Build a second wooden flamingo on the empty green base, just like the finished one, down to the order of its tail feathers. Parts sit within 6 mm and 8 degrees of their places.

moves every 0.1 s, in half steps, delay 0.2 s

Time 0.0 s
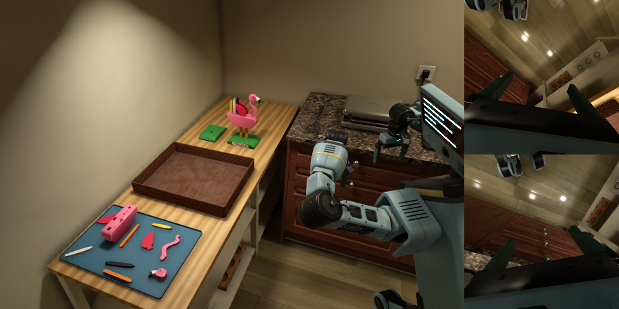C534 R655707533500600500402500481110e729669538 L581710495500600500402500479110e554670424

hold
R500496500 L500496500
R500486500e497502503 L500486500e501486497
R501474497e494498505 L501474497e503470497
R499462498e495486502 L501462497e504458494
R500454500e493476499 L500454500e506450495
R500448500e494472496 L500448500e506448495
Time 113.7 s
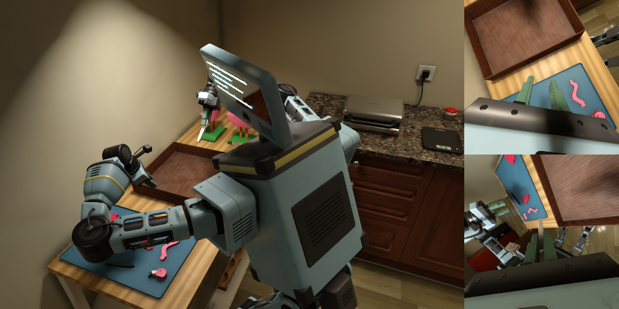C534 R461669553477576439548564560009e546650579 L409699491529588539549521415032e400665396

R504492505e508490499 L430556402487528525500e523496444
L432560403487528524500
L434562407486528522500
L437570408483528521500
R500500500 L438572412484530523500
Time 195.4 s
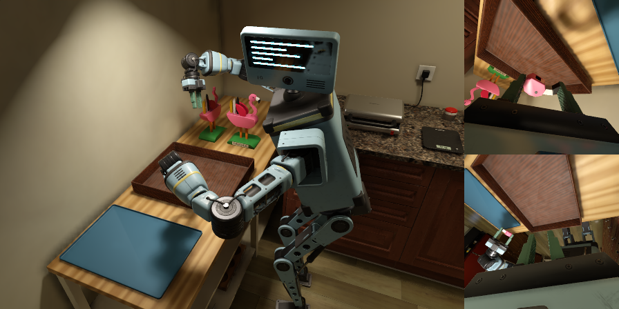C534 R448672594514584448554537576025e509646650 L438707518501577564404518481063e485672422

R489524389482460519500 L521462600515496495500
R492528394480462520500 L521462596515496495500
R496532403480462520500 L520462588514496496500
R501536420483466516500 L515468572509496496500
R507536442488476512500 L511476554507498497500
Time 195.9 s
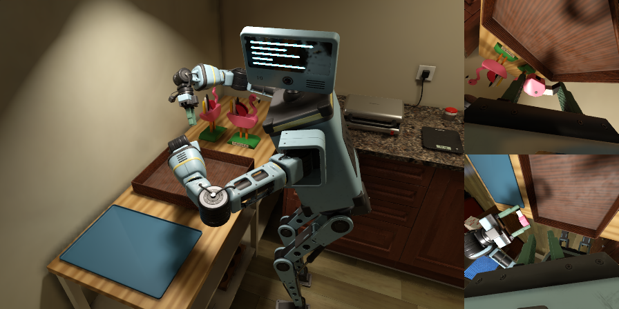C534 R446679568520579442520555581025e500652638 L443698542502568573405524480063e477671432

R509528465493488508500 L508484536
R504514485495496504500 L505494515503500501500
L502498504
hold
hold
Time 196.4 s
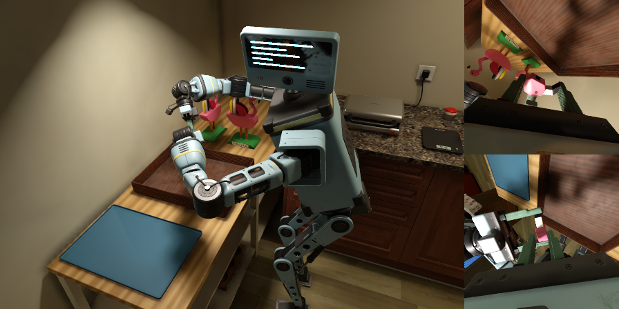C534 R447685557523575439502563578025e497659632 L445694553501564577406526480063e472671440

hold
R509514491501498497517
R516526482501496497500
R515532476
R512528477
R507518486
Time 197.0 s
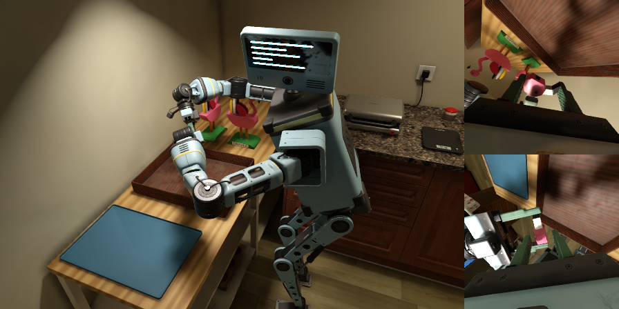C534 R449689555525575439502562578042e496660632 L445694553501564577406526480063e472671440

R502506495
hold
hold
R500500500500500500460
R500500500500500500460
R500500500500500500466
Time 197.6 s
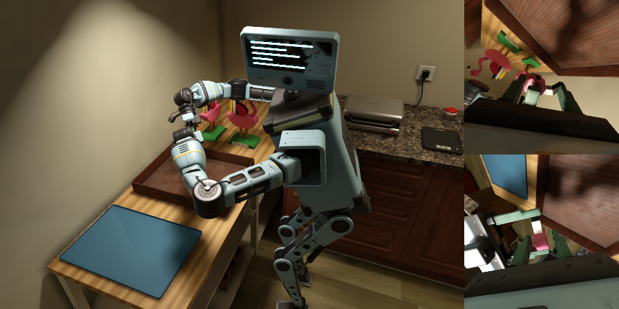C534 R450692552525575439502562578041e496663631 L445694553501564577406526480063e472671440

hold
L499500498
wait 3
L499500498499500498514
hold
hold
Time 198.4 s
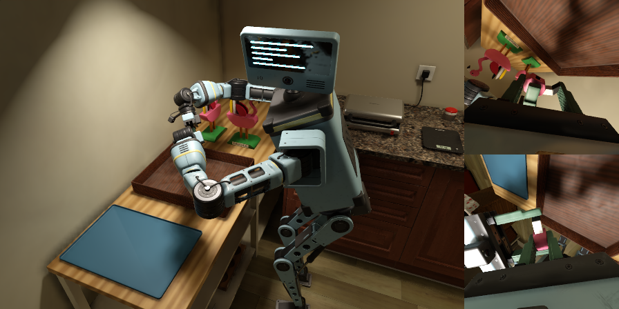C534 R450692552525575439502563578022e496663631 L445694553501564577406526480063e472671440

hold
R500506511504502498500 L500494496
R501516532506508495500 L500486485
R502512558508520490500e520490544 L499478474e510486478
R505494583515532484500 L499476470e513484475
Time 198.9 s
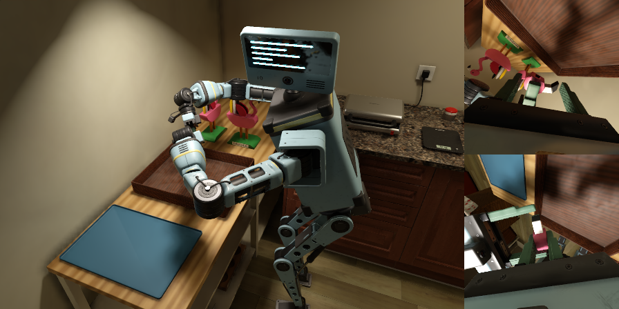C534 R451693554525576440503561579022e496663632 L445693552502564577406527480077e472671440

R506472600519536483500 L500474465
R507458604519536483500 L496472458
R509450603517536484500 L493478446
R511446602517536484500 L488482435
R510446605515534484500 L488488435
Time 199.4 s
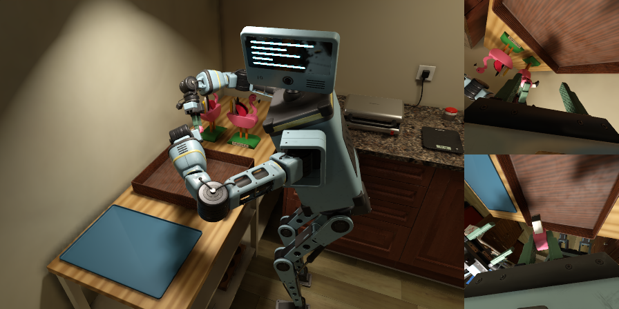C534 R452688578519581445536547581022e504656646 L444686542502564577406527480077e475668433

R510446605514534487500 L487490442
R511446607514536487500 L488492455
R511448607514536487500 L491494465e517492479
R511452607514536487500 L496496477
R512456609512536488500
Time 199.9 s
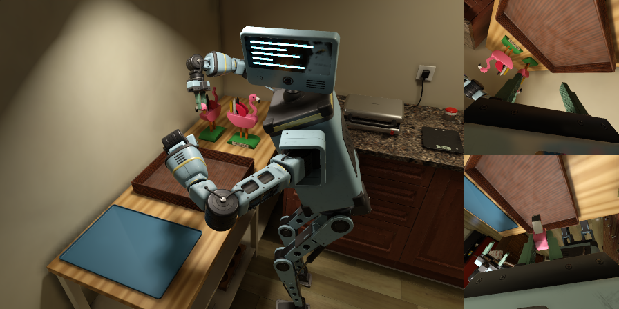C534 R455672609511587452569528567022e518645660 L442683526502564577406527480077e483667423

R513462611512538488500 L499500498
R513466611512540488500
R513470611512540488500
R513476612511542491500
R513484612511542491500e522482510
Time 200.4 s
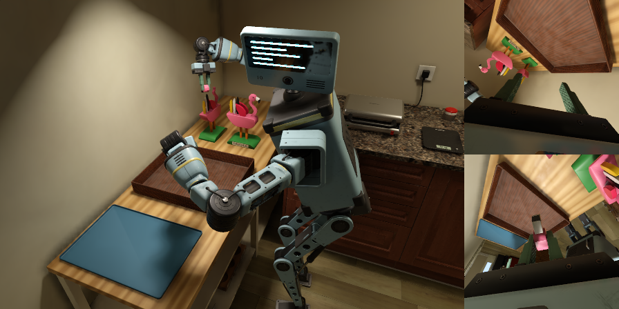C534 R457663636506591458589515543022e525640664 L441683524502564577406527480077e484667422

R513490612511544491500e519484507
R511498611511546491500e512488503
R513508611509546491500 L500500500
R511518607509548491500
R510528601510552493500 L500498500501500502500
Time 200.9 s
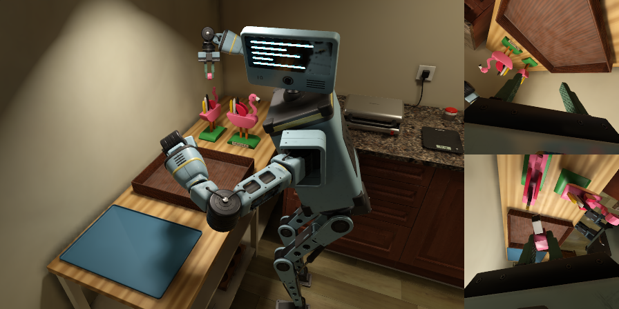C534 R460660666498594466600503504022e530637667 L441683524502564577406527480077e484667422

R507540584508552494500 L500500500
R506550561506548495500
R501556537505536498500
R500556515
R499544503
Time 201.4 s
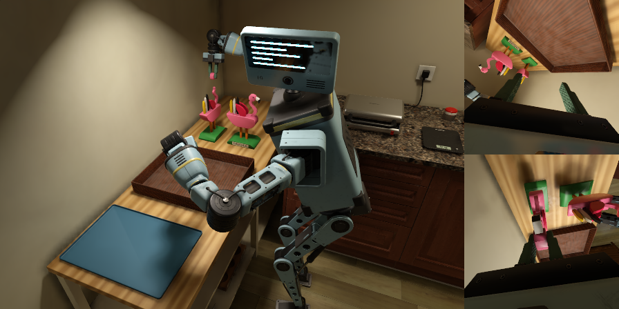C534 R463670688490596475592499460022e533639670 L441682524501564577406526480077e484667422

R499520498500500500500
hold
hold
hold
hold
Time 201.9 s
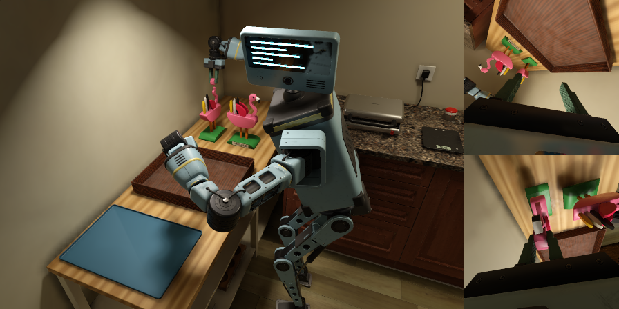C534 R463677689489597476590499456022e537644673 L441682524501564577406526480077e484667422

R501506502
R501514502
R503518501
R503516501
R501520502
R500524500
